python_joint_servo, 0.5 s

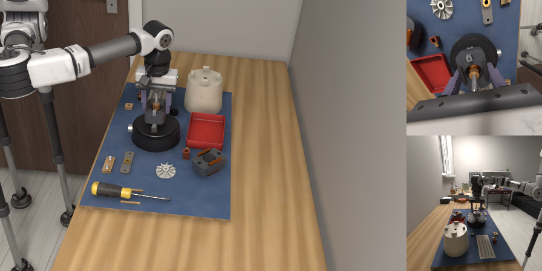R joints 58 96 -84 120 -81 93 -47, 653 15 121, -1 -1 -100, -94 -33 1, 56. Torso joints 601. Base. Camera 1122 -900 827, -26 75 -61, 92 38 8
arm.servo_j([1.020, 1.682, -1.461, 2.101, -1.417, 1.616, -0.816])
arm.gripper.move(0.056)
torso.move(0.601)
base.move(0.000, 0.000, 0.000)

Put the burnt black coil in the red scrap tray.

arm.servo_j([0.989, 1.786, -1.280, 1.999, -1.250, 1.744, -0.837])
arm.gripper.move(0.046)
